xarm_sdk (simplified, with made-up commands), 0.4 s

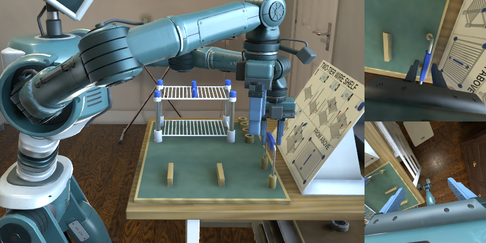R 501 -304 303, 0 0 -100, -26 -97 0, 110. L 606 19 130, 0 1 -100, 100 -2 0, 32. Base. Camera 344 -1112 573, 1 95 -32, 100 -1 0
right.set_servo_cartesian([501.1, -304.4, 302.8, -179.9, 0.0, -15.0])
right.set_gripper_position(850)
left.set_servo_cartesian([606.4, 18.7, 129.5, 179.8, -0.5, 89.0])
left.set_gripper_position(250)
base.move(0.0, 0.0, 0.0)

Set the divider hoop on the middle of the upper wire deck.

left.set_servo_cartesian([606.5, 18.8, 129.5, 179.8, -0.4, 89.0])
left.set_gripper_position(2)
